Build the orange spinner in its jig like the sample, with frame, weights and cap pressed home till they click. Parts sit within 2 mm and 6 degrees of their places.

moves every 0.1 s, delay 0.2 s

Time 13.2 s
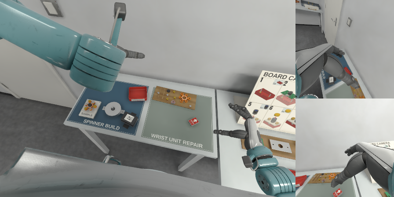C556 R576622309448554567556462574096t515488623i521606624m504606625e592593188 L486568336549558565587472460096t515512623i521394624m504394625e420524316

hold
B500501504
B500504516
B500509531
B500513545
B500516556
B500519565
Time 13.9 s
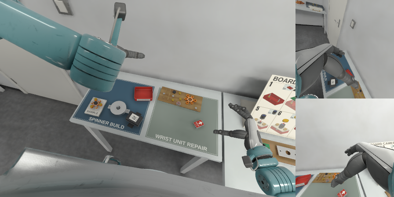C556 R576622309448553567556462574096t515488623i521606624m504606625e592593189 L485568336549558565587472460096t515512623i521394624m504394625e419524316

B500520570
B500520571
B500519569
B500518562
B500515553
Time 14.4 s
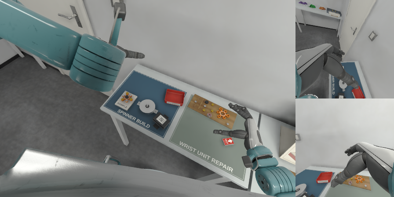C556 R576622309449554567556462574096t515488623i521606624m504606625e592593188 L486568336549558565587472460096t515512623i521394624m504394625e420524316

B500511541
B500507527
B500503511
hold
hold
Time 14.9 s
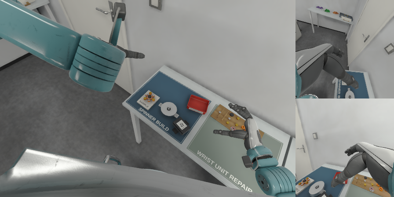C556 R576622309449554567556462574096t515488623i521606624m504606625e592593188 L486568336549558565587472460096t515512623i521394624m504394625e420524316

hold
hold
hold
hold
hold
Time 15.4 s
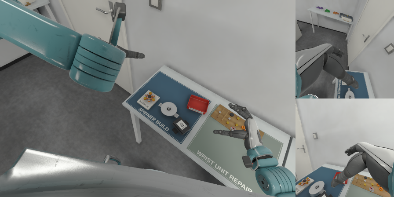C556 R576622309448553567556462574096t515488623i521606624m504606625e592593188 L485568336549558565587472460096t515512623i521394624m504394625e420524316

R500501500 L500501500
R500506500e499506500 L500507500e499513501
R500514500e499514500 L500514500e499525502
R500522500e499520500 L500521501e499532503
R500526500e499522501 L500526501e500534503
R500527500e499522501 L500528500e501531503
R500524500e500521501 L500525500e501525503
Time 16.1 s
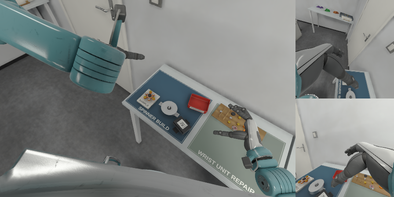C556 R576623308448553567556462574096t515488623i521606624m504606625e591594188 L485569335549558565587472460096t515512623i521394624m504394625e419531317

R500522500e500520501 L500521500e501520503
R500521500e500520500 L500520500e502517503
R500521500e500520500 L500521500e502517504
R500521500e500520500 L500522500e502518504
R500520500e500520500 L501520500e503517504
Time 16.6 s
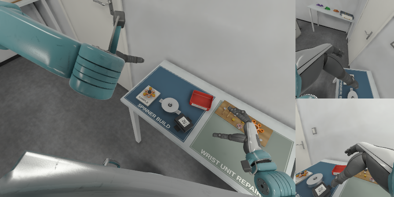C556 R576624306448553567556462574096t515488623i521606624m504606625e591593186 L485570333549558565587472460096t515512623i521394624m504394625e420530316

R500520500e500520500 L501521501499500500500e503518504
R500518500e500520500 L501520502e502519504
R500512500e499517499 L500515502e501517504
R500505500
hold
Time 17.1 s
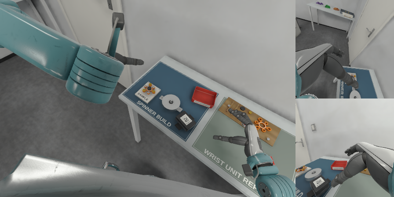C556 R575622303448553567556462574096t515488623i521606624m504606625e590592183 L485570331549559564587471460096t515512623i521394624m504394625e420528316

hold
hold
hold
hold
Rm500498500
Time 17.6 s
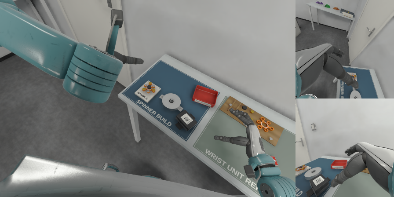C556 R575621303448553567556462574096t515488623i521606624m504606625e590591183 L485569331549559564587471460096t515512623i521394624m504394625e420527316

Ri498500500m500481499
Ri496500500m500456485
Ri495500500m501445462
Rm502458456
Ri498500500m502481468
Rm501495486
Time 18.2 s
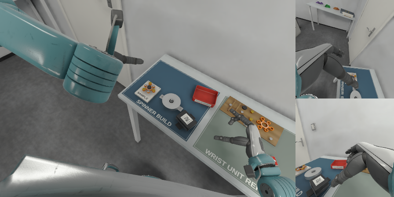C556 R575621303448553567556462574074t515488623i516605624m505548592e590591183 L485569331549559564587471460096t515512623i521394624m504394625e420527316

Rm501498493
Ri499499500m500500495
R504500501500500498500t500506501i499494501
R509500503499501494500t500511501i500489501
R516499505498501490500t500512501i500486498
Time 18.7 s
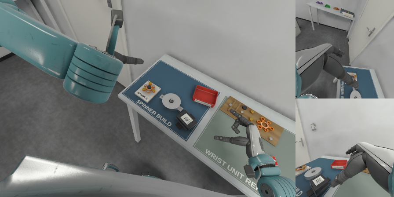C556 R576621303449554567556462574069t515489623i515603624m506543574e590591183 L485569331549559564587471460096t515512623i521394624m504394625e420527316

R521498506497501487500t500511499i500487493
R525499507496501485500t500511493i500487485
R527499508496502484500t500513486i501488485
R528499508497502483500t500511484i501490490
R527499508497502483500t501509488i501497496
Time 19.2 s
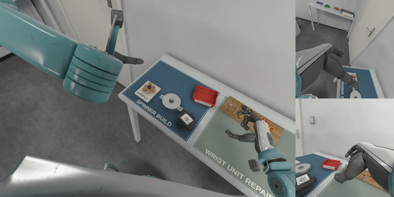C556 R587621306464568565548454575037t516509618i516579611m506544574e593591186 L485569331549559564587471460096t515512623i521394624m504394625e420527316

R528499508496502483500i500497499
R528499508496502483500i500498500
R528500508497502483500i500499500
R527500508497502483500t500506499i501495498m500500499
R526499508497502483500t500502500i500499500m500500501
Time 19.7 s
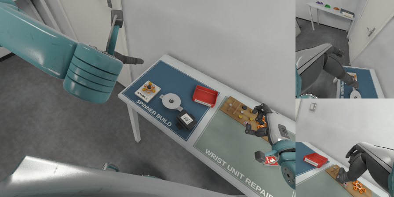C556 R601621310487578561536446576026t517518606i516574608m506544574e596592189 L485569331549559564587471460096t515512623i521394624m504394625e420527316

R525499508496502484500t500504499i501495499m500500499
R522500507497502486500t500499500i500502501m500500501
R518501505498501489500
R511500503499501493500
hold
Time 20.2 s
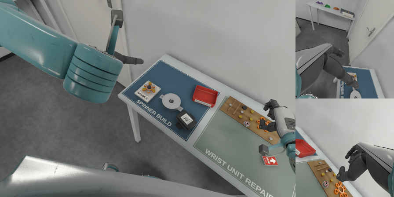C556 R616622314512582556522443579022t516521606i517572607m506544574e599593195 L485569331549559564587471460096t515512623i521394624m504394625e420527316

hold
hold
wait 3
R501510501495500501500
R502519503490500502500
R503522504487500503500
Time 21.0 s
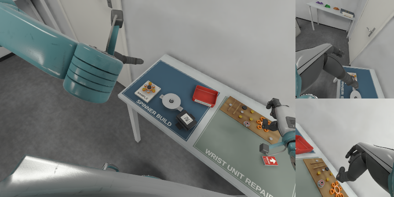C556 R617623314514583554521444580023t517521606i517573608m506544575e600593197 L485569331549559564587471460096t515512623i521394624m504394625e420527316

R502520504484500504500
R502518504483500505500
R503518504483500505500
R502518503483500504500
R502518503483500504500
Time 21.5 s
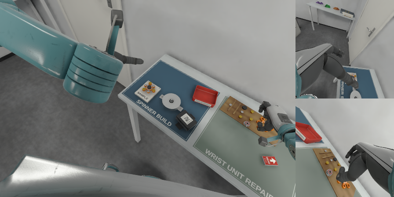C556 R618633315508594532524467591023t517521606i517573608m506544575e608590204 L485569331549559564587471460096t515512623i521394624m504394625e420527316

R502520503483500504500
R502521503484500504500
R501519502489500503500
R500515502494500502500
R500509500
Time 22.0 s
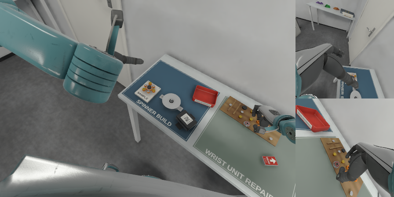C556 R619644315501600502526498597023t517521606i517573608m506544575e614587219 L485569331549559564587471460096t515512623i521394624m504394625e420527315

R500503500
R500500500
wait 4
R497506502t500505500i500495500
R495511503
R495512503i500495500
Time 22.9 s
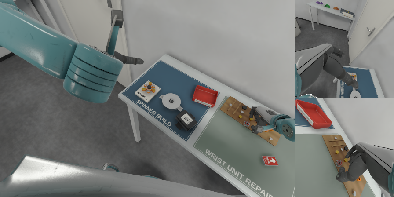C556 R619647316500600500526500597023t517521606i517573608m506544575e613588220 L485569331549559564587471460096t515512623i521394624m504394625e420527316

R497510502t501502500i501495500
Ri501495500
Rt501502500i501495500
R500500500t500503500i500495500
Rt500504500i500495500
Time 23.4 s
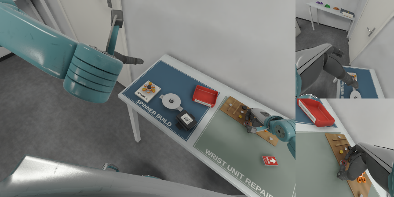C556 R617651317500600500526500597013t517526606i518565608m506544575e611590222 L485569331549559564587471460096t515512623i521394624m504394625e420527316

Rt500504500i500495500
Rt500499500i500499500
Rt500501499i500498498m500500499
Rt500504498i501496497m500500497
Rt500503499i500497498
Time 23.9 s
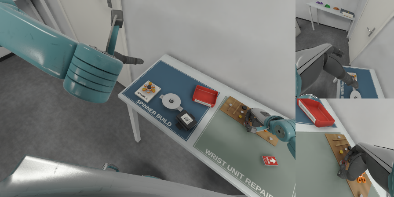C556 R617651317500600500526500597009t517528606i518561608m506544575e611590222 L485569331549559564587471460096t515512623i521394624m504394625e420527316

Rm500500497
Rt500502499i501495498m500500497
Rt500503498m500500497
Rt500504498i501494497m500500497
hold
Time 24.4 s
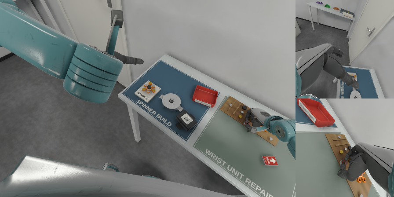C556 R617651317500600500526500597008t518530606i518562608m506544571e611590222 L485569331549559564587471460096t515512623i521394624m504394625e420527316

Rt500503498m500500497
hold
R500497500m500500497
R500489500
R496481502m500501498
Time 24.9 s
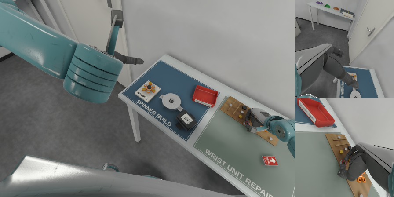C556 R617651317500600500526500597008t518530607i518562608m506544566e612589222 L485569331549559564587471460096t515512623i521394624m504394625e420527316

R489477504499499500500
R480480508
R472489511500498500500
R466497512500498500500
R465499513500497500500
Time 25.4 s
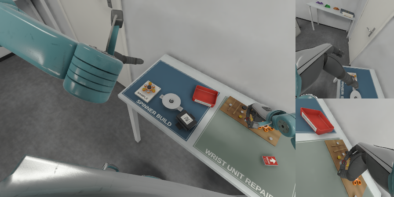C556 R613643318500600500525500597009t518530607i518562608m506545564e612589223 L485569331549559564587471460096t515512623i521394624m504394625e420527316

R465500513500497500500
R466500513500497500500
R466500512500497500500
R466500512500497500500
R465500513500496500500
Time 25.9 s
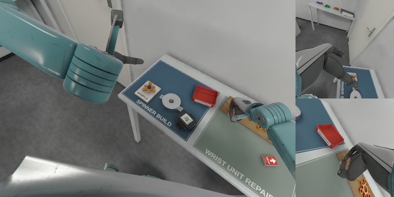C556 R593642326500600500520500598009t518530607i518562608m506545564e603595231 L485569331549559564587471460096t515512623i521394624m504394625e420527316

R465500513500496500500
R466500513500497500500
R466501512500497501500e484504516
R466500512501496501500e484503516
R466500512501496500500e482503516
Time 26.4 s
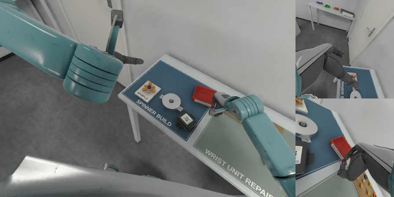C556 R575642332500600499514501599009t518530607i518562608m506545564e594598240 L485569331549559564587471460096t515512623i521394624m504394625e420527316

R465500512500497500500e480503517
R465499513500497500500
R466499513500497500500
R466499513500497500500
R466500512500497500500e481497518
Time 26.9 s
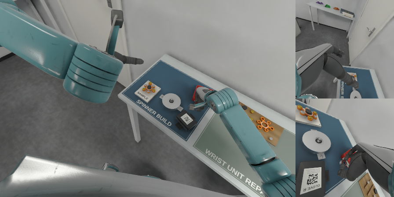C556 R557642339500600500508500600009t518530607i518562608m506545564e584599249 L485569331549559564587471460096t515512623i521394624m504394625e420527316

R466499512e487494520
R468499512500498500500e487493519
R472500510e484495515
R476501508
R482501506
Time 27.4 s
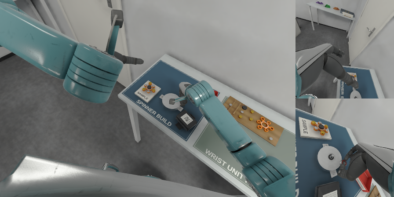C556 R540642345501600499503501600009t518530607i518562608m506545564e575597258 L485569331549559564587471460096t515512623i521394624m504394625e420527316

R488500505t498504497i501494498m500500499
hold
hold
hold
hold
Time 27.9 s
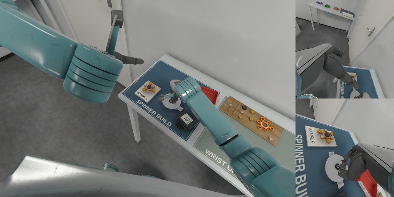C556 R534642348500600500503500600008t517530606i518562609m506545563e570596261 L485569331549559564587471460096t515512623i521394624m504394625e420527316

hold
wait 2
R500501499500500501500
R500501498501500503500
R500502498501500504500
R499502498
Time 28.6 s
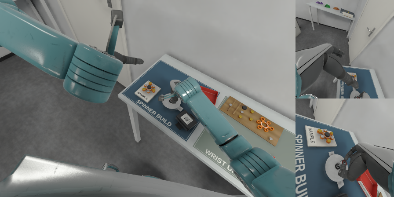C556 R534642348499600500503500600008t517531606i518562609m506545563e571597260 L485569331549559564587471460096t515512623i521394624m504394625e420527316

R499503498500500502500
R500505498500500502500t501503498
R501506499
R500506500
R500505500
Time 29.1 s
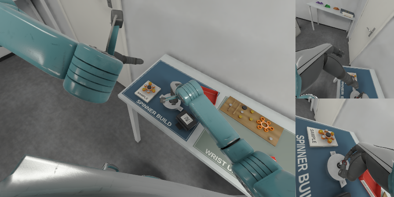C556 R533644347495600500503500600008t517531606i518562609m506545563e572598258 L485569331549559564587471460096t515512623i521394624m504394625e420527316

R500504500
R500503500
hold
hold
hold
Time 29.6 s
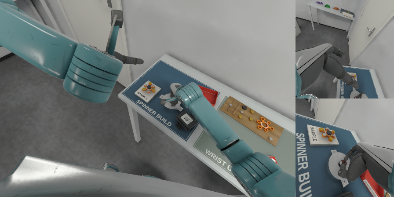C556 R533646347495600500503500600008t518530607i518562609m506545563e571598258 L485569331549559564587471460096t515512623i521394624m504394625e420527316

R500502500
R500505500
R500506500
R500505500
hold
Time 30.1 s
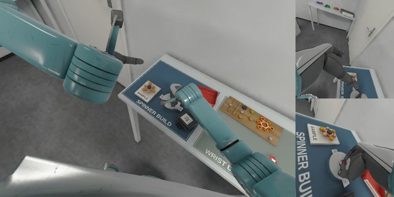C556 R533647347495600500503500600008t518530607i518562609m506545563e571598258 L485569331549559564587471460096t515512623i521394624m504394625e420527316

hold
Rt500502499i501495498
R500500500t500501499i500498499
Rt500499500i500501500
R500499500t500498500
R500496500t500497500i500502500
R501492500t500497500i500503500
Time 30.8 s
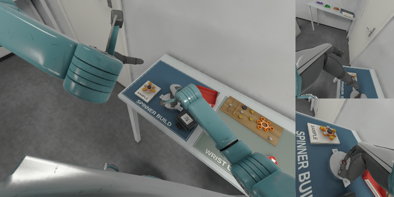C556 R533648347495600500503500600009t518530607i518563609m506545563e571598258 L485569331549559564587471460096t515512623i521394624m504394625e420527316

R508486498t499495500i499507499m500499503
R517482495500501500500t499493500i499509499m500499507
R531485490500503500500t499495500i499506499m500498507e529499491
R543491485500506500500m500500506e535499485
R551497482499509500500m500500505
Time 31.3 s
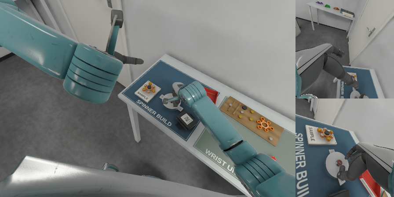C556 R538642345495600501504499600020t517523606i517571608m506543567e577598256 L485569331549559564587471460096t515512623i521394624m504394625e420527316

R553499482499510499500
R553500483499511499500
R553500483500512499500
R553501482500512499500m500500501
R553501482499512499500
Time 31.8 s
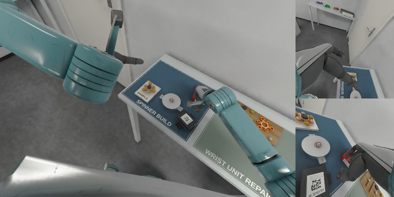C556 R564640336496600501521500598022t516521606i517572607m506543574e593598244 L485569331549559564587471460096t515512623i521394624m504394625e420527316

R553500483499513499500
R552500483499513499500e522492481
R552500482499513499500
R553500482499513498500
R553500483500513498500
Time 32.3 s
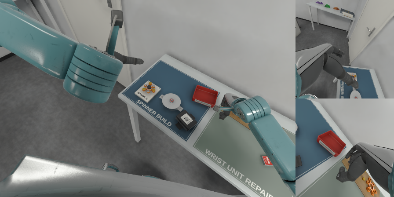C556 R589640328497600501540500591022t516521606i517572607m506543574e602595234 L485569331549559564587471460096t515512623i521394624m504394625e420527316

R553500483500512499500
R553500482499511499500
R553501482499510499500
R550501483500509499500
R547502485500508499500e514487490
